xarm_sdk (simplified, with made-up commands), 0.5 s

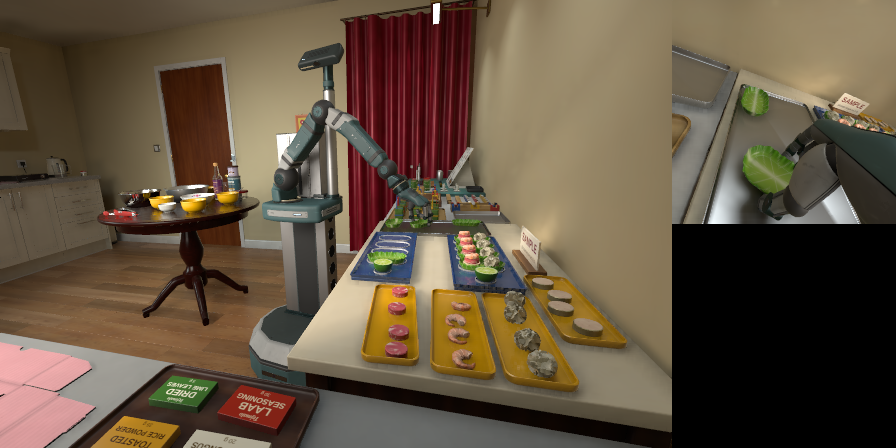R 81 613 21, -22 8 -97, 37 93 -1, 35, tips 15 11 125, 15 79 126, 6 44 71. Base. Camera 1324 855 314, -88 -43 -23, -43 90 -4
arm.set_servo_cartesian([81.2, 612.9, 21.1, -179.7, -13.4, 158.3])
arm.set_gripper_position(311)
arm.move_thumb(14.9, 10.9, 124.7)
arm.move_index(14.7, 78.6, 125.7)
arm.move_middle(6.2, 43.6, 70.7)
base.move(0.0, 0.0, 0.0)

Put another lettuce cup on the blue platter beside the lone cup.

arm.set_servo_cartesian([81.3, 613.3, 36.5, -179.7, -13.3, 158.2])
arm.set_gripper_position(180)
arm.move_thumb(15.0, 14.2, 124.7)
arm.move_index(15.3, 75.2, 125.7)
arm.move_middle(6.2, 43.5, 69.9)
